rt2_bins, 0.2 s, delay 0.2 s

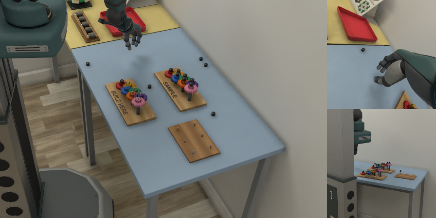R 383 396 70, 2 2 -100, 66 75 3, 21, tips 15 29 124, 24 65 125, 7 65 125. Base. Camera 280 -1133 1096, 12 73 -67, 99 -12 6

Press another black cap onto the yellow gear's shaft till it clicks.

0 124 161 123 126 128 139 200 128 128 128 128 128 128 128 128 128 128 128 128
